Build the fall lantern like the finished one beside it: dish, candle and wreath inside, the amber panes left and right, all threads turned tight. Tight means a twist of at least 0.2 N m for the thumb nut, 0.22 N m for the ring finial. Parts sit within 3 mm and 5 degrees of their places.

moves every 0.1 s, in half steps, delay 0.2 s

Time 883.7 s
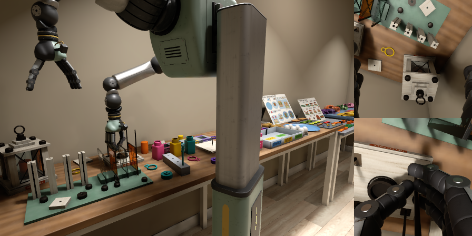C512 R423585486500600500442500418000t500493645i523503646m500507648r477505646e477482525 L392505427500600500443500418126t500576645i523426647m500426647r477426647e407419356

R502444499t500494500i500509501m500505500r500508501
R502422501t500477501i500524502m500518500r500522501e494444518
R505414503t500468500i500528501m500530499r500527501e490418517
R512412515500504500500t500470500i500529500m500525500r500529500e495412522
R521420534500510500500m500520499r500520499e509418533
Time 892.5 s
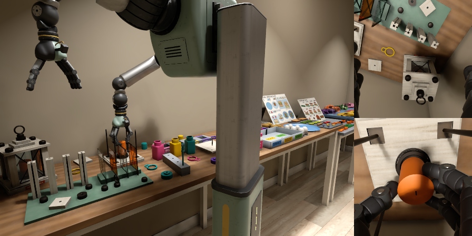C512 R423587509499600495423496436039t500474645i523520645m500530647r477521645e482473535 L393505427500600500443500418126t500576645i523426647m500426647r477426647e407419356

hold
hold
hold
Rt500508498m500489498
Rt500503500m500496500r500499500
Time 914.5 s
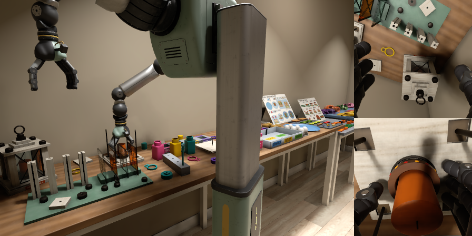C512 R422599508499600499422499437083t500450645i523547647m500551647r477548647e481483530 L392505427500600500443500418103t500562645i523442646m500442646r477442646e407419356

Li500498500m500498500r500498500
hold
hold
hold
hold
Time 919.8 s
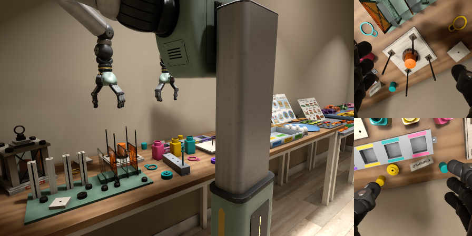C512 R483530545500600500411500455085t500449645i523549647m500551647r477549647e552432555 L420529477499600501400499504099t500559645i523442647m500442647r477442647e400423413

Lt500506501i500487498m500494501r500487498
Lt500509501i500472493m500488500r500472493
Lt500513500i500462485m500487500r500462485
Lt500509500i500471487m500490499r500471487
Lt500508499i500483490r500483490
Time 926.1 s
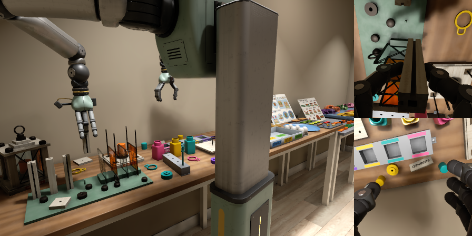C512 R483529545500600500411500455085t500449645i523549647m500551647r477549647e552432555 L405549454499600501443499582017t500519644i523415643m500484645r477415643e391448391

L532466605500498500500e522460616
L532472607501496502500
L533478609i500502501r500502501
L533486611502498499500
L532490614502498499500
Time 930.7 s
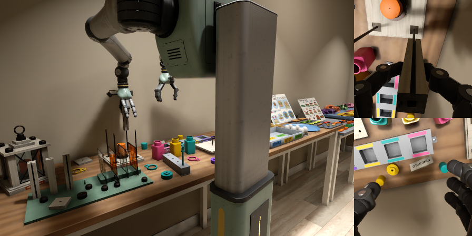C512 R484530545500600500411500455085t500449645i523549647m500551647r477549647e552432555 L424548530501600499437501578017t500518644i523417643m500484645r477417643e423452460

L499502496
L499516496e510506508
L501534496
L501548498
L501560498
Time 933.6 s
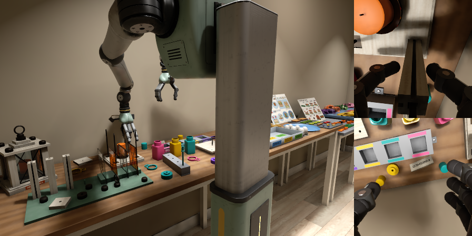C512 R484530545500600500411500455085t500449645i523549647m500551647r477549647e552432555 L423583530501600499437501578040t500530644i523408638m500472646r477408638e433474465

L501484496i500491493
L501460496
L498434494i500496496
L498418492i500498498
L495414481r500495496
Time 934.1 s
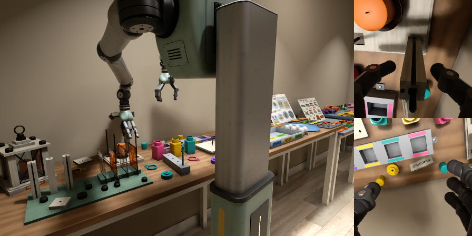C512 R484530545500600500411500455085t500449645i523549647m500551647r477549647e552432555 L424575530501600500437501578044t500532645i523398630m500471646r477405635e429469463

L490418461
L480440433
L468472403499502498500r500496496
L461492384r500497497e420476409
L460498380500502500500r500497497
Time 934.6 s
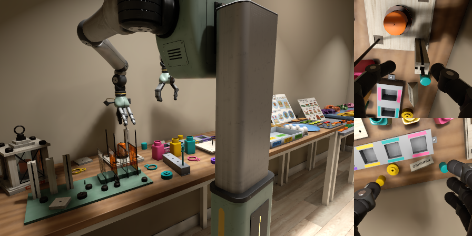C512 R484530545500600500411500455085t500449645i523549647m500551647r477549647e552432555 L419558517500600500438500578044t500532645i523397629m500471646r477400632e412455449

L462498380r500497498
L462500380500502500500
L463500383500504500500r500496497
L463504382r500498498
L463506383e474496401
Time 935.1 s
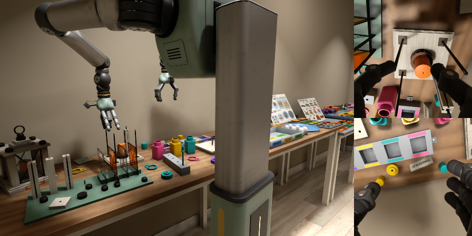C512 R483530545500600500411500455085t500449645i523549647m500551647r477549647e552432555 L408558485500600501440499580044t500532645i523397629m500471646r477399630e396451421

L463510383500502500500e483496401
L463512383r500498498e486504392
L463514383500502500500r500497497e495524386
L464516385498502501500e501526386
L467516391498502501500e509522400
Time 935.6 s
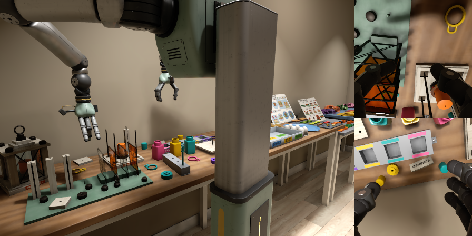C512 R483529545500600500411500455085t500449645i523549647m500551647r477549647e552432555 L398561454500600501441499581044t500532645i523397629m500471646r477400631e391452390

L470508409501502502500e512516410
L480510431e516518434
L491506459
L496500485
L501498498
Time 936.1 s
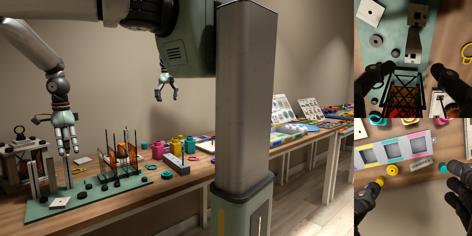C512 R483529544500600500411500455085t500449645i523549647m500551647r477549647e552432555 L391565432499600501442499582044t500532645i523397629m500471646r477400631e394457368

hold
hold
hold
hold
L505498503
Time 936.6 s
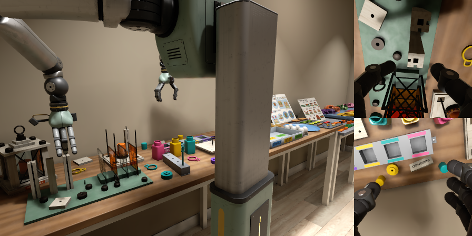C512 R483530545500600500411500455085t500449645i523549647m500551647r477549647e552432555 L391565432499600501442499582044t500532645i523397629m500471646r477400631e394457367

hold
hold
hold
hold
L502516499500502500500
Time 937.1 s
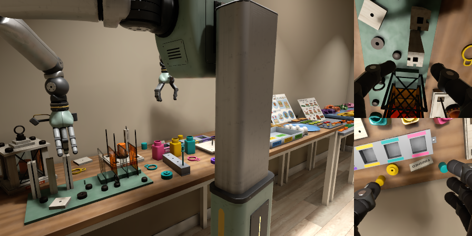C512 R483530545500600500411500455085t500449645i523549647m500551647r477549647e552432555 L391565433499600501442499582044t500532645i523397629m500471646r477400631e394457368

L502534499
L502544499
L501544502500502500500
L501546502
L502544499
L504540499
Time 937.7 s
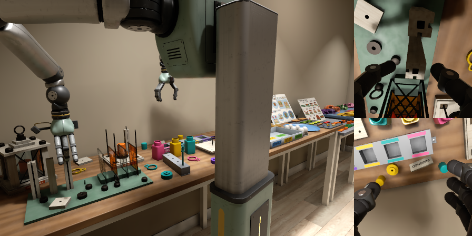C512 R483530545500600500411500455085t500449645i523549647m500551647r477549647e552432555 L390575433500600500443500583044t500532645i523397629m500471646r477400631e393461372

L502534499501502502500
L502518501
L502504499
hold
hold
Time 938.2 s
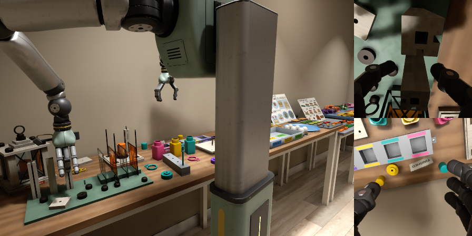C512 R483529545500600500411500455085t500449645i523549647m500551647r477549647e552432555 L390584433499600500444499583044t500532645i523397629m500471646r477400631e393465375

Lt500497500m500503500r500498498
Lt500493500m500506500
Lt500490500m500510500
Lt500488500m500511500r500497497
Lm500508500
Lt500492497i500502502m500512496r500498498
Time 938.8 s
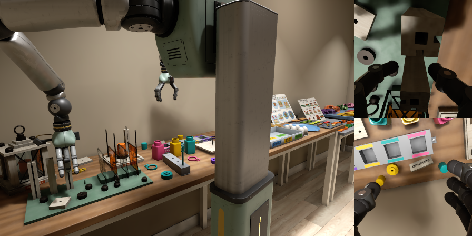C512 R483529545500600500411500455085t500449645i523549647m500551647r477549647e552432555 L390584433499600501444499583031t500525645i523397629m500477646r477401632e393464375

Lt500481492i500506505m500528487r500501500
Lt500471485m500542474r500503502
L504486499t500470484i500506505m500543472r500505504
L504464499t500470484i500506505r500504503
L502436499i500506505r500503502e501472487
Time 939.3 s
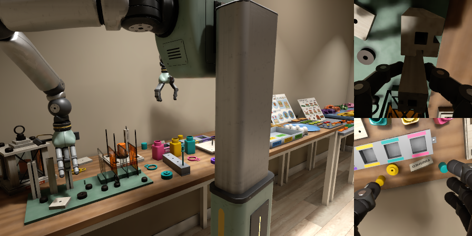C512 R483530545500600500411500455085t500449645i523549647m500551647r477549647e552432555 L390584433499600500444499583017t500519644i523402633m500484645r477406636e393464375

L502410501i500507505e503462479
L505400513i500507504r500501500e501462487
L509400535500498500500e499466513
L513418565i500505503r500498499e488466551
Re496504501 L516444595499498498500i500507504
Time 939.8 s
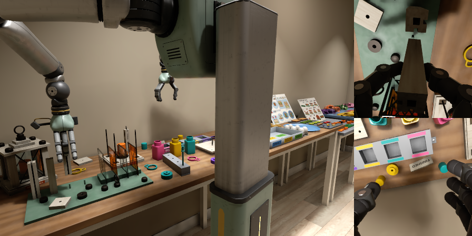C512 R483529545500600500411500455085t500449645i523549647m500551647r477549647e552432555 L391563435499600501444498583017t500518644i523412640m500484645r477414642e394455370

L519462611499496498500
L521468610498496501500
L521466610e501478614
L522468608500498500500
L522466610502496499500e517472613
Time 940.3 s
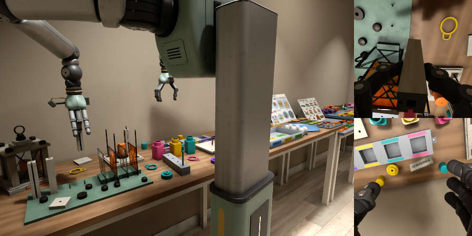C512 R483530545500600500411500455085t500449645i523549647m500551647r477549647e552432555 L395550461499600500442499581017t500518644i523419644m500484645r477412641e391450396

L522468608e525468611
L519468611501496502500
L518468609
L518472603500498500500
L519476596502498499500
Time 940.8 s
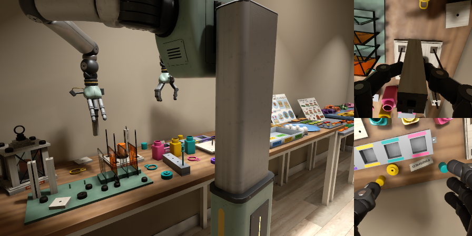C512 R483530545500600500411500455085t500449645i523549647m500551647r477549647e552432555 L400542491499600500439499579017t500518644i523419644m500484645r477412641e398443425

L515484575
L511494549501498502500
L505500528
L503500512
L501498504
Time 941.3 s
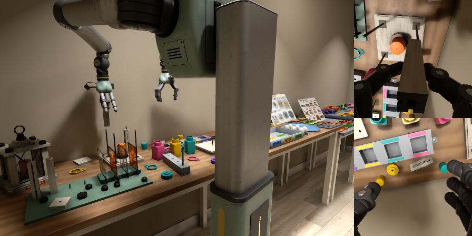C512 R484530545500600500411500455085t500449645i523549647m500551647r477549647e552432555 L404538512499600500438500578017t500518644i523419644m500484645r477412641e408444442

hold
hold
hold
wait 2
L498498494
hold
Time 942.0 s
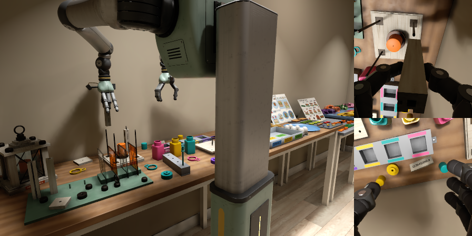C512 R484530545500600500411500455085t500449645i523549647m500551647r477549647e552432555 L404538514499600500438499578017t500518644i523419644m500484645r477412641e408444443

hold
hold
L496506493499498498500
L491512490
L489514488498498499500
L489510488498498499500
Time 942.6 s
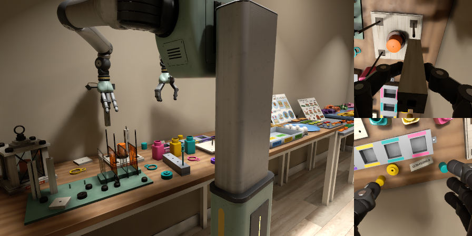C512 R484530545500600500411500455085t500449645i523549647m500551647r477549647e552432555 L403539513500600500437500578017t500518644i523419644m500484645r477412641e407445442

L494508491
L499506496
L503506497
L503508497
L501510498
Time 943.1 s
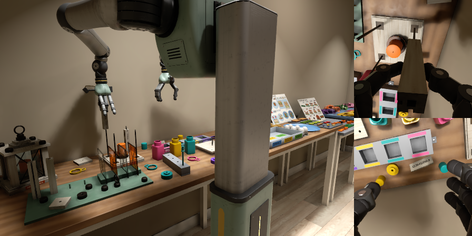C512 R483530545500600500411500455085t500449645i523549647m500551647r477549647e552432555 L401542512501600499436501577017t500518644i523419644m500484645r477412641e407447442

L501510498
hold
hold
L501498496
hold
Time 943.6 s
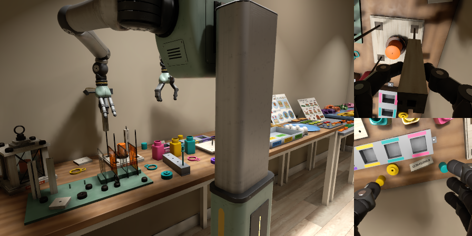C512 R483530545500600500411500455085t500449645i523549647m500551647r477549647e552432555 L401544512501600499436501577017t500518644i523419644m500484645r477412641e407448443

hold
L501506498
L501514498
L503516497
L501514498
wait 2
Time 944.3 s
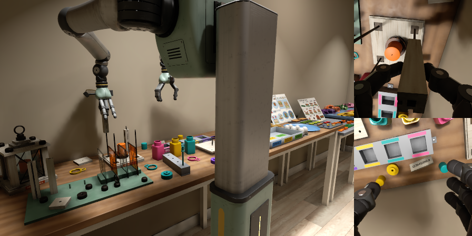C512 R483530545500600500411500455085t500449645i523549647m500551647r477549647e552432555 L401547512501600499436501577017t500518644i523419644m500484645r477412641e408450443

hold
L501516496
L501536496
L503554495
L501558498
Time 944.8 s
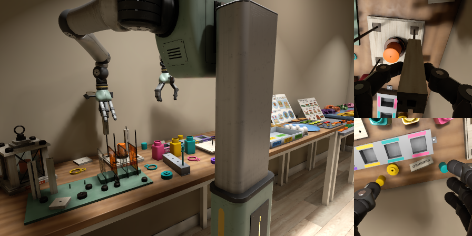C512 R484530545500600500411500455085t500449645i523549647m500551647r477549647e552432555 L401552511501600499436501577017t500518644i523419644m500484645r477412641e408453444

L501566498
L501570498
L503570497
L501568496
L501558498
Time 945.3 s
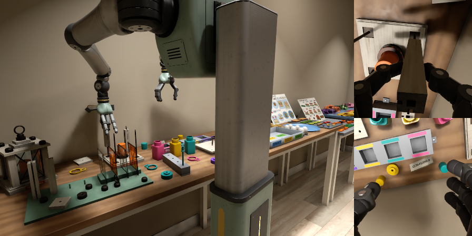C512 R484530545500600500411500455085t500449645i523549647m500551647r477549647e552432555 L401570512501600498436502577017t500518644i523419644m500484645r477412641e411464447

L501546496500500500500
L501530498
L501520498
hold
hold
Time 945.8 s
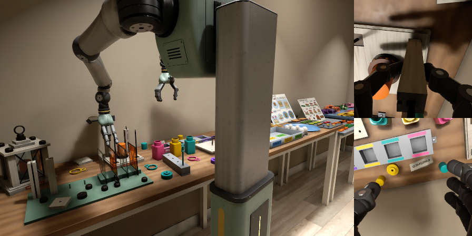C512 R484530545500600500411500455085t500449645i523549647m500551647r477549647e552432555 L401582512501600498436502577017t500518644i523419644m500484645r477412641e415472450

L503500495
hold
hold
Lt500478490i500501500m500534481
Lt500492497m500513495
Lt500501500i500499500m500500501r500499500
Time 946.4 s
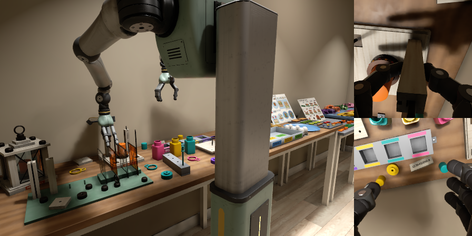C512 R484530545500600500411500455085t500449645i523549647m500551647r477549647e552432555 L401582512501600498436502577018t500519644i523420644m500483646r477412641e415472450

Li500499500m500499500
Lt500501500
hold
Lt500502500m500498500r500501501
Lt500508500i500493496m500493500r500496497
Lt500513500i500488493m500487500r500491494
Lt500511501i500484490m500490501r500493495
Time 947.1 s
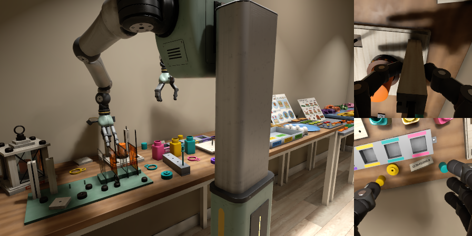C512 R484530545500600500411500455085t500449645i523549647m500551647r477549647e552432555 L401582512501600498436502577023t500521644i523419644m500480646r477411640e415472450

Lt500506501i500486490m500494501
Li500491493r500491493
L501494498i500493494r500493494
L501476498r500496496
L501452498r500496496
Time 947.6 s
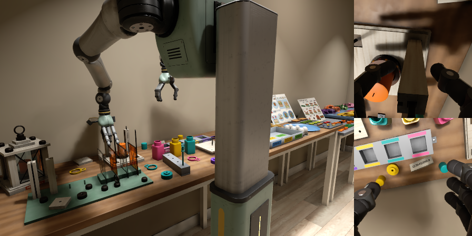C512 R484530545500600500411500455085t500449645i523549647m500551647r477549647e552432555 L401582512501600498436502577045t500532645i523401632m500470647r477403634e415472450

L499430496e486450493
L499418490r500498498
L496416478
L492426461
L484450430500502500500
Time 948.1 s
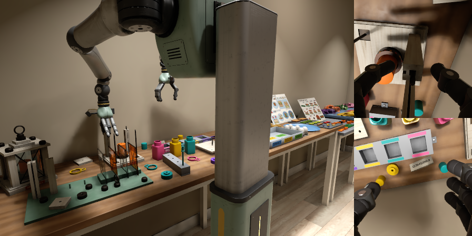C512 R484530545500600500411500455085t500449645i523549647m500551647r477549647e552432555 L401566511501600499436501577045t500532645i523398630m500470647r477403634e408459444

L477478403500504500500
L472492385
L473496381502502499500
L474496383502504499500
L475496387
